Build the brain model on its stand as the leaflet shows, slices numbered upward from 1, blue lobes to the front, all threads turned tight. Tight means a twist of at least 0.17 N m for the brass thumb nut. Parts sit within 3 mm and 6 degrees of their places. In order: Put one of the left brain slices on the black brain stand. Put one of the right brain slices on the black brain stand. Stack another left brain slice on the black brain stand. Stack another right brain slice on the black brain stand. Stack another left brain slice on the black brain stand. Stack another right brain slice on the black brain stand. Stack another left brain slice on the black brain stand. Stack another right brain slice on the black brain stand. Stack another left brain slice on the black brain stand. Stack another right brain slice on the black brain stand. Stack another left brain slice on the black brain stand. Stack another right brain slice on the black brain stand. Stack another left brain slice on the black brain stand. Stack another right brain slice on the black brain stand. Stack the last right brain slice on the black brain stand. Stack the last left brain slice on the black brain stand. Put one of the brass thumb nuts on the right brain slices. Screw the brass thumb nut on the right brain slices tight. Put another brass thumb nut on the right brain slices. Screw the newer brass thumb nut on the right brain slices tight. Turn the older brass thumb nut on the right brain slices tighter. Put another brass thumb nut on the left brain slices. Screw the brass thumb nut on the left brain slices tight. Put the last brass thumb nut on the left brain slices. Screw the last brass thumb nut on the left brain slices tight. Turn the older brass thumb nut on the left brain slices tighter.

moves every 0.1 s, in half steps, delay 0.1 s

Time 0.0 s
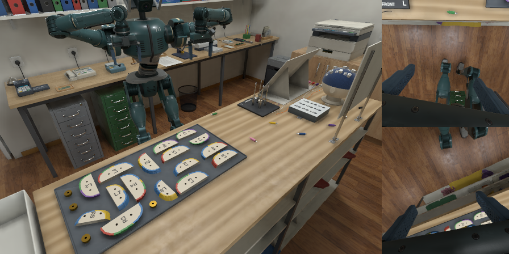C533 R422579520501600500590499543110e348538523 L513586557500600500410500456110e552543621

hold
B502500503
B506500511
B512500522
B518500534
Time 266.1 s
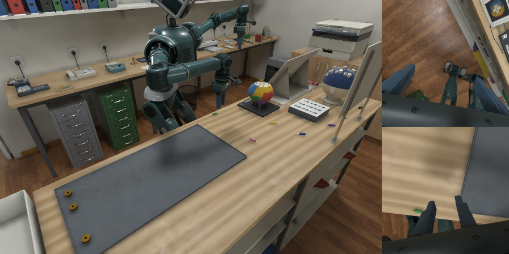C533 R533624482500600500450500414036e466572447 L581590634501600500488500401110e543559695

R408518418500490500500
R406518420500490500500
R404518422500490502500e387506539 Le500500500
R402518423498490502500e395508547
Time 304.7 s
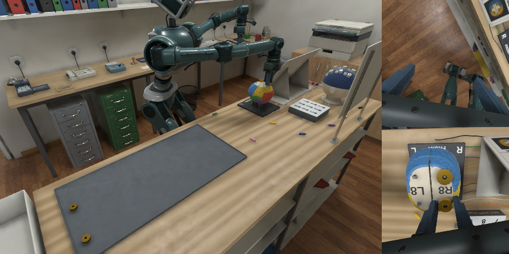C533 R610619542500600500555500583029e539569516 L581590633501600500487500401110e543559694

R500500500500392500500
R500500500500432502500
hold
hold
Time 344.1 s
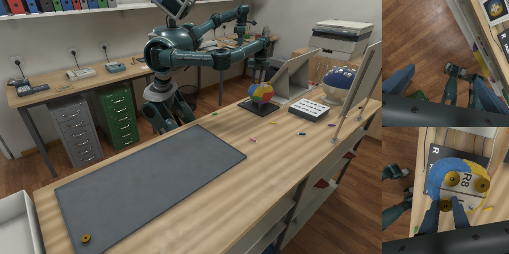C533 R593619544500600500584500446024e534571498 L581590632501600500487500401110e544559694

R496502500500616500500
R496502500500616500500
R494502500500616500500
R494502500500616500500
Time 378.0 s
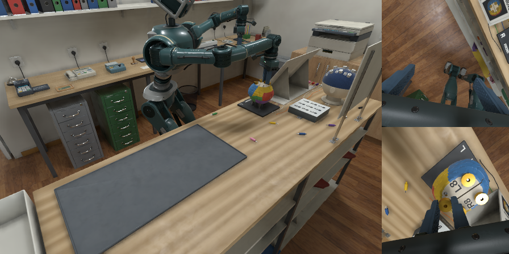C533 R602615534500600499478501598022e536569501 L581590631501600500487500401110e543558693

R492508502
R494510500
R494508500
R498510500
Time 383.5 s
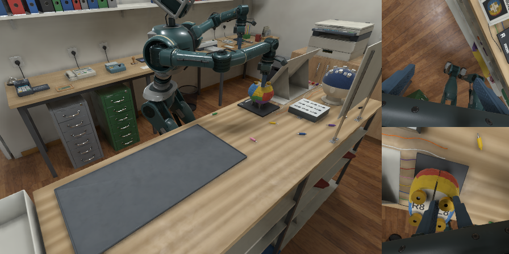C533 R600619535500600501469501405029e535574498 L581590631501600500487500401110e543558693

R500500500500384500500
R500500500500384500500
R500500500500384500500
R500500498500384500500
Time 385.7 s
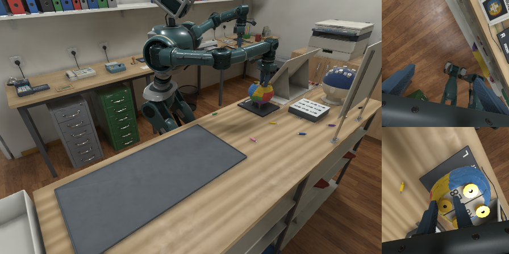C533 R600619534500600500469500595029e535571498 L581590631501600500487500401110e543558693

R498502500
hold
R500500500
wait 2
R500500500500550500485
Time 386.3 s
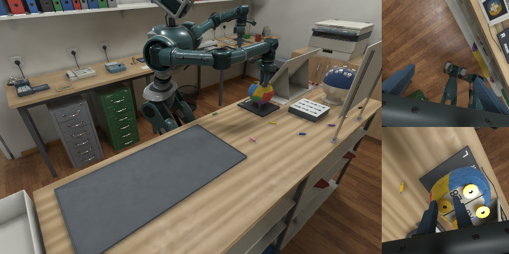C533 R600619534500600500469500595029e535571498 L581590631501600500487500401110e543558693

R500500500500600500500
R500500500500614500500e502510502
R500500500500616500500
R500500500500616500500
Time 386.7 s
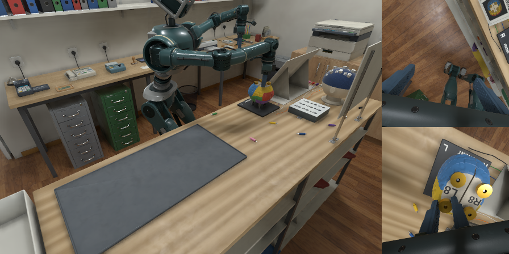C533 R600619534500600500538500592022e535572498 L581590631501600500487500401110e543558693

R498500500500616500500
R498500500500618500500
R498500498500618500500
R498500498500616500500
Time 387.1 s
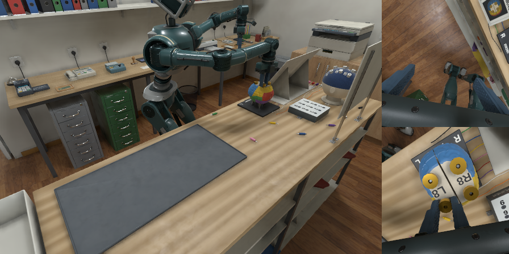C533 R600619535499600500596500528022e535572499 L581590631501600500487500401110e543558693

R496500498500616500500
R496500498500618500500
R496500498500618500500
R494500498500616500500
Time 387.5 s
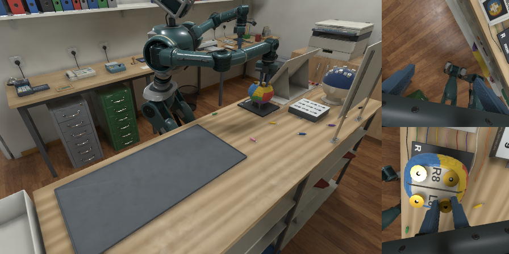C533 R601619535500600501582500442022e535573498 L581590631500600500487500401110e543558693

R494500498500616502500
R494500500500618502500
R494500500500618502500
R492500500500616502500
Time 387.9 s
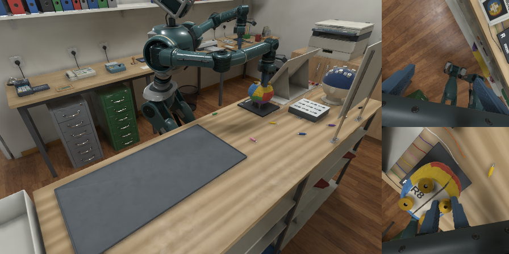C533 R601619534501600500506500400022e535573498 L581590631500600500487500401110e543558693

R492500502502616502500
R492500502502616502500
R494500502502616502500
R494500504502616500500
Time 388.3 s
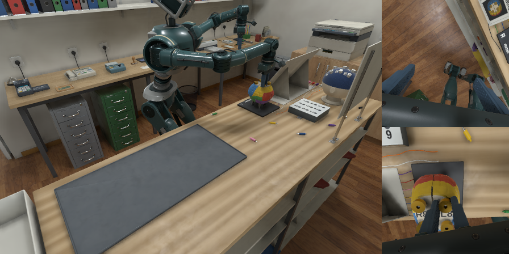C533 R601619534501600500426500433022e535574498 L581590631500600500487500401110e543558693

R494500504502616500500
R494500504502616500500
R496500504502616500500
R496500504502616500500e500512502
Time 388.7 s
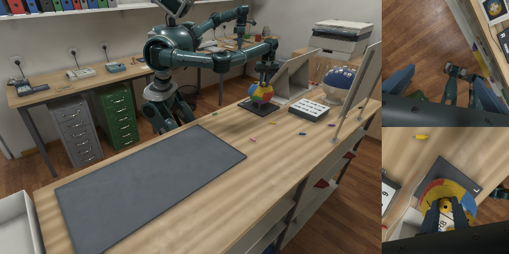C533 R600619534501600499401501516022e535574498 L581590631501600500487500401110e543558693

R498500504502608500500
R498500504502568500500
hold
hold
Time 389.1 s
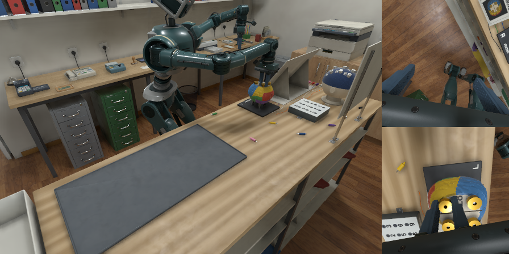C533 R600619534500600499430501572022e535576499 L581590631501600500487500401110e543558693

hold
R498500504502450500510
R498500504500400500507
R500500502500384500500
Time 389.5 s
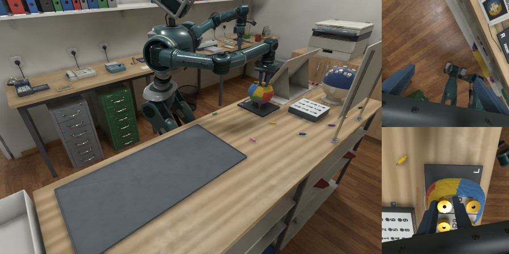C533 R600619534500600500414500551032e535576499 L581590631501600500487500401110e543558693

R500500498500382500500
R500500500500382500500
R500500500500384500500
R500500500500384500500
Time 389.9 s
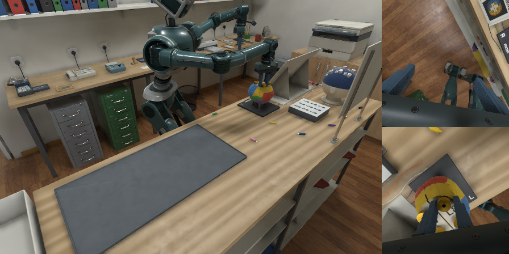C533 R600619535500600500406501465029e535575498 L581590631501600500487500401110e543558693

R500500498500384500500
R500500500500384500500
R500500500500382500500
R500500500500382500500
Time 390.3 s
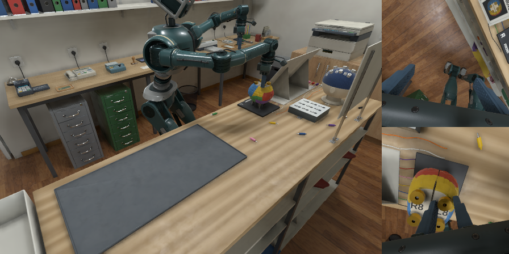C533 R600619534500600501469501405029e535574498 L581590631501600500487500401110e543558693

R500500500498384500500
R500500500498384500500
R500500500500384500500
R500500500500382500500
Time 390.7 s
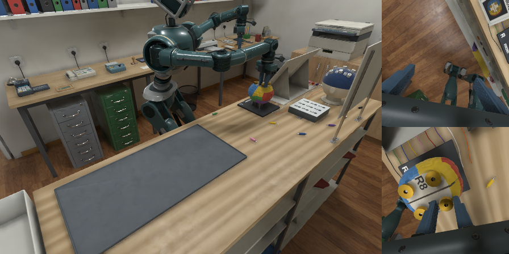C533 R600619534500600500555500416029e535573498 L581590631501600500487500401110e543558693

R500500500500382500500
R502500500500384502500
R500500500500384502500
R500500500500384500500
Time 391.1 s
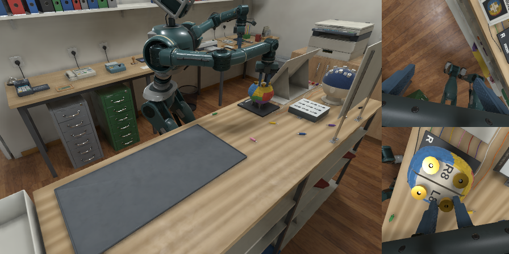C533 R600619534499600500600501491029e535572498 L581590631501600500487500401110e543558693

R500500500500384500500
R500500500500384500500
R500500500500382500500
R500500500500382500500
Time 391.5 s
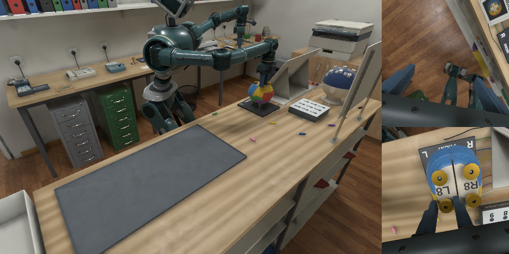C533 R600619534500600500570500572029e535572498 L581590631501600500487500401110e543558693

R500500500500384500500
R500500500500384500500
R500500500498392500500
R500500500498432500500
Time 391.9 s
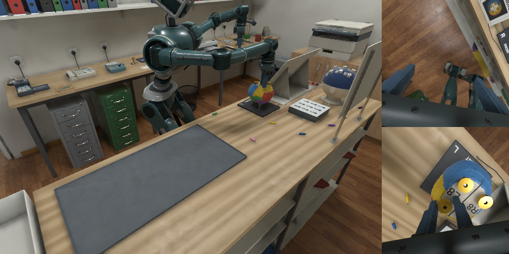C533 R600619534500600500488500599029e535571498 L581590631501600500487500401110e543558693

hold
hold
hold
R500500500500550500484
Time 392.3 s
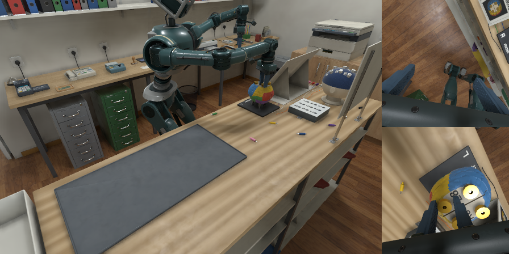C533 R600619534500600499469501595029e535571498 L581590631501600500487500401110e543558693

R500500500500600500500
R500500500500616500500e502510502
R500500502502616500500
R500500500502616500500
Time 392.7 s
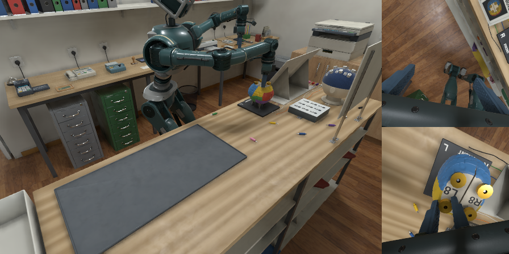C533 R600619534500600499538501592022e535572498 L581590631501600500487500401110e543558693

R500500500500616500500
R498500500500618500500
R498500498500618500500
R498500498500616500500
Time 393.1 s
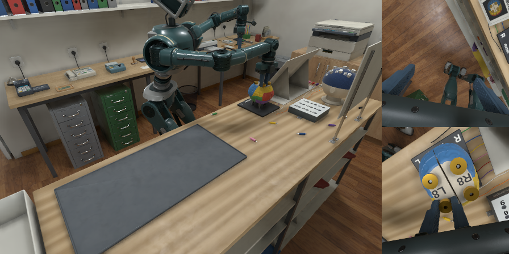C533 R600619535499600500596501528022e535572499 L581590631500600500487500401110e543558693

R496500498500616500500
R496500498500616500500
R496500498500618500500
R494500498500618500500
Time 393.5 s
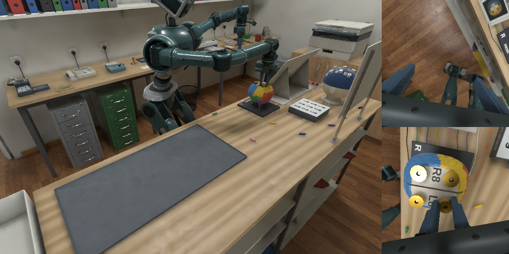C533 R601619535500600501582501443022e535573499 L581591631500600500487500401110e543558693

R494500498500616500500
R494500500500616502500
R492500500500616502500
R492500500500616502500
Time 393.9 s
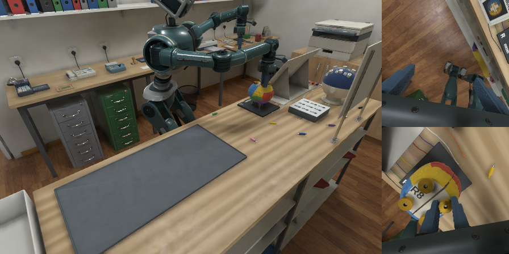C533 R601619534501600500506500400022e535573498 L581590631500600500487500401110e543558693

R492500502500616502500
R492500502502618502500
R492500502502618502500
R494500504502616500500
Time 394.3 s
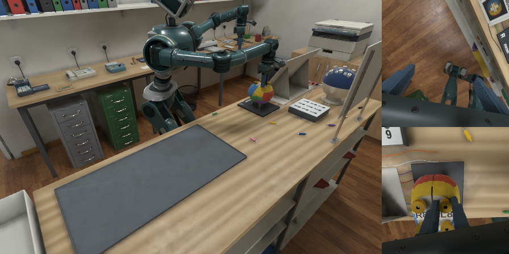C533 R601620534501600500426501433022e535574498 L581590631500600500487500401110e543558693

R494500504502616500500
R494500504502616500500
R496500504502616500500
R496500504502616500500
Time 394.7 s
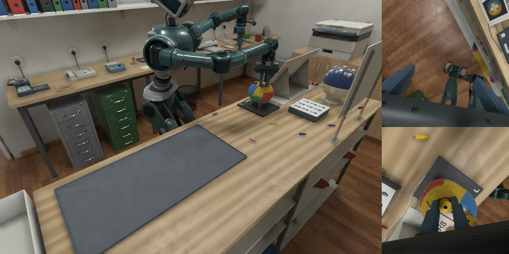C533 R600620534501600499401501516022e535575498 L581590631501600500487500401110e543558693

R498500504502608500500
R498500504502566500500
R498500504502522500500
hold
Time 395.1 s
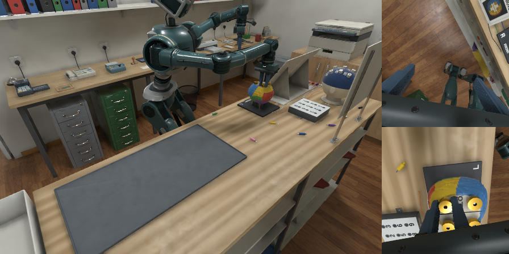C533 R600620534500600499430501571022e535575499 L581590631501600500487500401110e543558693

hold
R498500504502450500510
R498500504502400500507
R500500502500382500500
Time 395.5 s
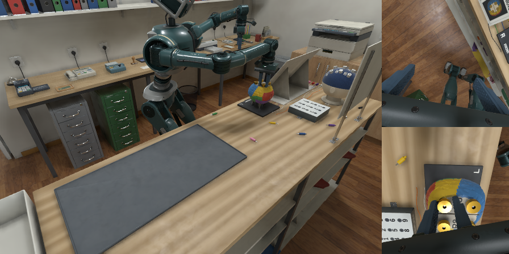C533 R600620534500600500414500551032e535575498 L581590631501600500487500401110e543558693

R502500500500382500500e500500500
R500500500500384500500
R500500498500384500500
R500498500500382500500
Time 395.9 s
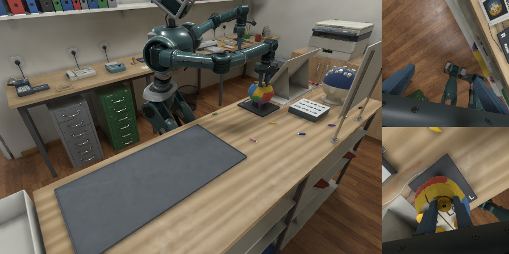C533 R600620535500600500406500465029e535575498 L581590631501600500487500401110e543559693

R500500500500384500500
R500500500500384500500
R500500500500384500500
R500500500500382500500
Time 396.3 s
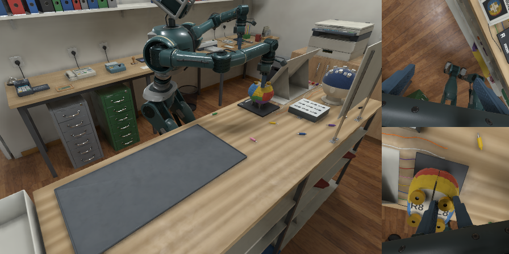C533 R600620535500600500469500405029e535574498 L581590631501600500487500401110e543559693

R500500500500382500500
R500500500500384500500
R500500500500384500500
R500500500500382500500
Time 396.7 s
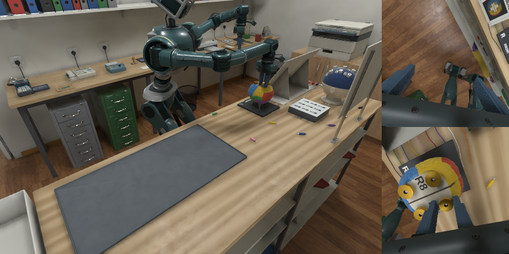C533 R600620534500600500555501416029e535573498 L581590631501600500487500401110e543559693

R500500500500382500500
R500500500500384500500
R500500500500384500500
R500500500500384500500
